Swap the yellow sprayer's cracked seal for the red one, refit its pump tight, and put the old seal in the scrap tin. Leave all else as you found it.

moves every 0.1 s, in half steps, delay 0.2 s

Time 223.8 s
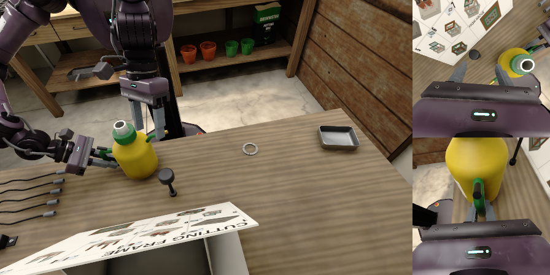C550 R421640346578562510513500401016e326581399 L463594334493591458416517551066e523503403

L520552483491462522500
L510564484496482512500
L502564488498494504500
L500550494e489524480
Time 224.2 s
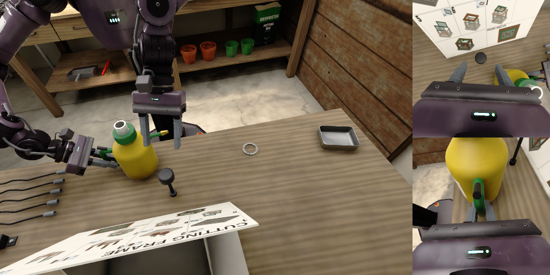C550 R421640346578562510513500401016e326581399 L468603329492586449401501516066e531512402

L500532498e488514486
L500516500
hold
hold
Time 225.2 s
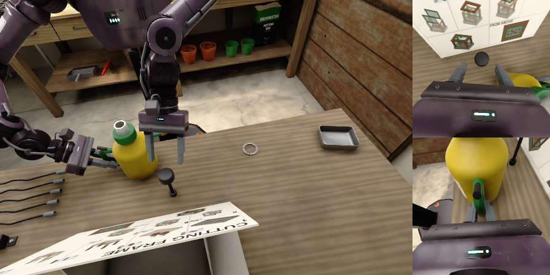C550 R421640346578562510513500401016e326581399 L468614326492585448401500514066e529518397

L498530482
L500520490
L498508496
hold
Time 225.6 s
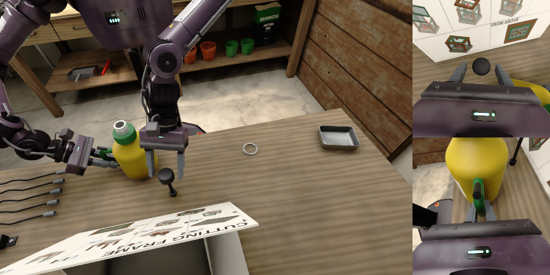C550 R421640346578562511513500401016e326581399 L467623320493585448401500515066e525524393

hold
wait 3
L504498502
hold
hold
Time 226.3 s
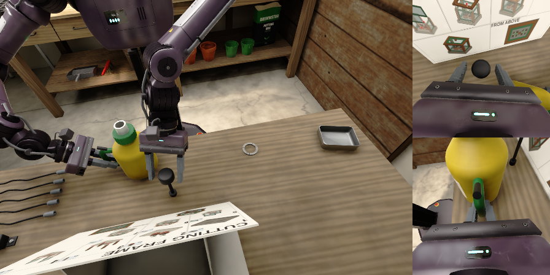C550 R421640346578562510513500401016e326581399 L467624320492585448401500515066e525525393

hold
L502498504500500500460
L502498504500500500460
L502500502500500500460
hold
L500498502
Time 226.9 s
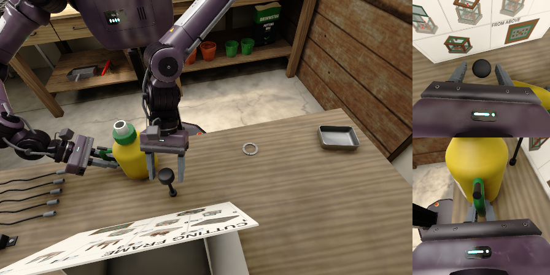C550 R421640346578562510513500401016e326581399 L467624320492585448401500515066e525525393

L500498502500500500460
L502498502500500500460
L502498502500500500490
L502488502500500500490
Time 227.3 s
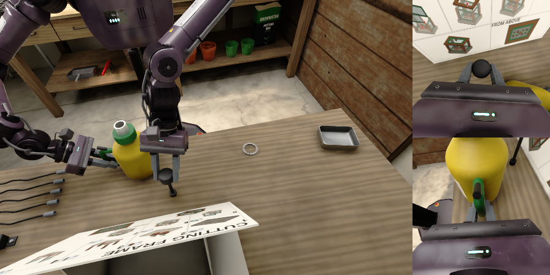C550 R421640346578562510513500401016e326581399 L467624320493585449401500515040e525525393

L500468502500500500490
L500446502e504470512
L502426504e504460516
L502414504e505458520
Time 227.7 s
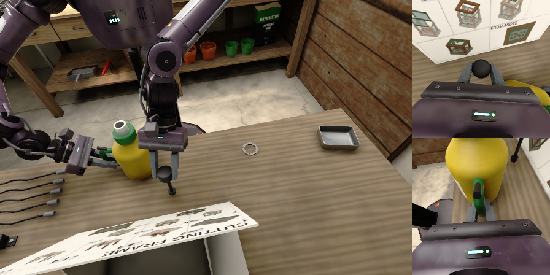C550 R421640346578562510513500401016e326581399 L467619320492586449401500515040e525523393

L502412502e503460522
L502412504500500500500e503462522
L502410506e503462524
L504410516e505462528
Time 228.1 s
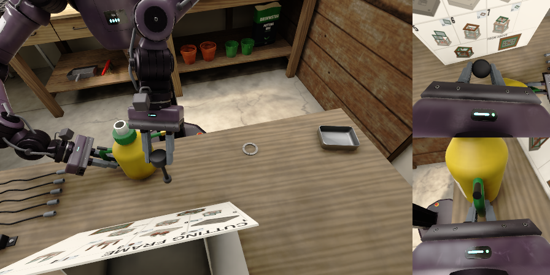C550 R421640346578562510513500401016e326582399 L467601320493585449401500515040e527514398

L507412530e513462534
L511414548500502500500e521464543
L514420562e527468551
L514430566
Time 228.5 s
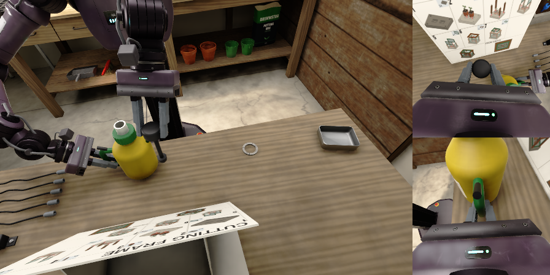C550 R421640346578562510513500401016e326581399 L468581324492585448401500515040e529505405

L513442558
L509456544502502500500
L505470530
L504484518
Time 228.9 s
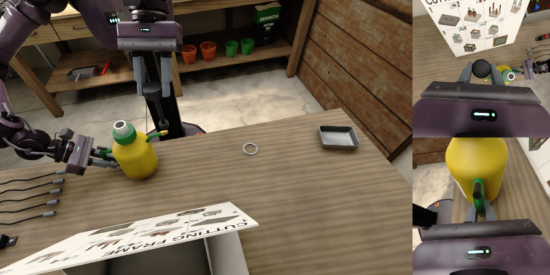C550 R421640346578562510513500401016e326582399 L471567337492585448401500516040e535499417

L502494510
L502498504
hold
hold
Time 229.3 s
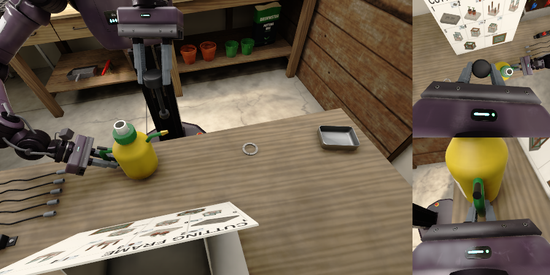C550 R421640346578562511513500401016e326582399 L471564341491586449401500516040e537498420

L480498507500504500500
L454498511500512500500
L424496516500518500500
L401494520500524500500e451482471
L397496521500524500500e447482471
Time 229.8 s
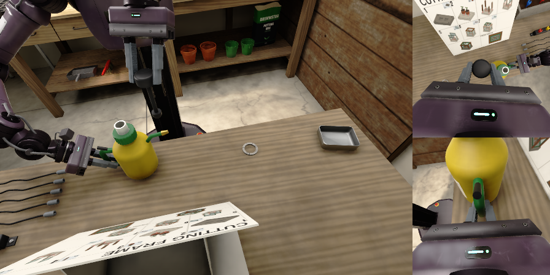C550 R422640346578562510513500401016e326582399 L464564342489586450403500522040e535497418

L409498520498522500500e453490471
L432508514498518502500e467498473
L456516511500512502500
L476526507500508502500
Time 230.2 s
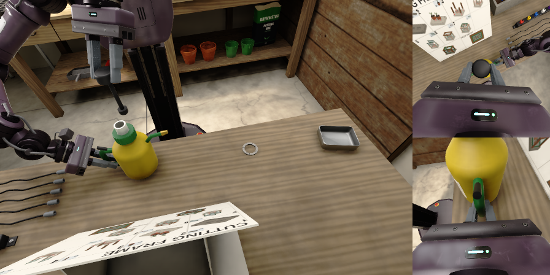C550 R421640346578562510513500401016e326582399 L443564346481586452408501539040e524494412

L488534506
L498534504
L502530502
L502524502
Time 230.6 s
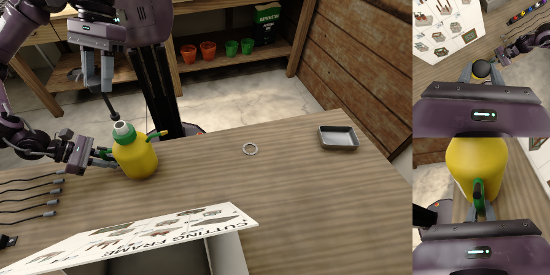C550 R421640346578562510513500401016e326581399 L437570347478586453410500543040e521495408

L502518504
L502514504
L502510504
L502508504
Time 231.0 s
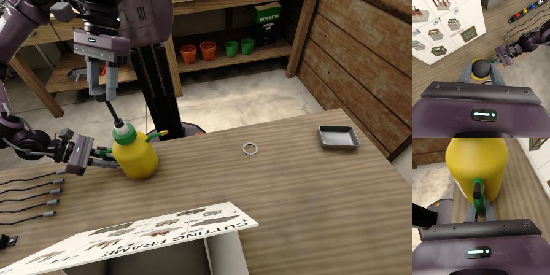C550 R421640346578562510513500401016e326581399 L437575347478586453410500543040e520497406

hold
hold
hold
L502522504
L502542504
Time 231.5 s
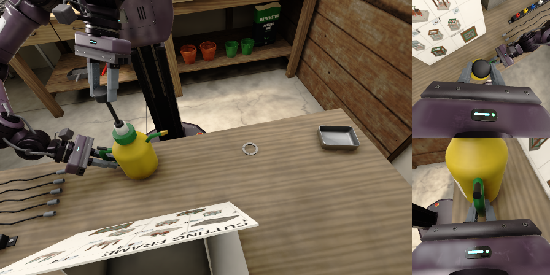C550 R421640346578562510513500401016e326581399 L437576347478585453410500543040e520498405

L504558504
L504566502e491524478
L502570504
L502566504
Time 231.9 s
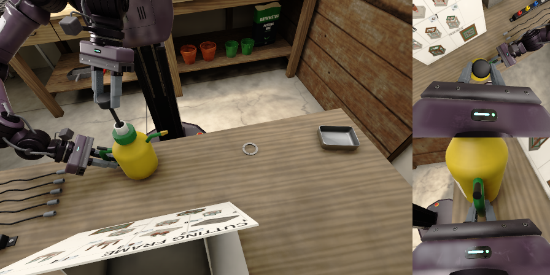C550 R421640346578562510513500401016e326581399 L437582347477585452410500543040e520500403

L504556504
L504544504
L502532504
L502524504
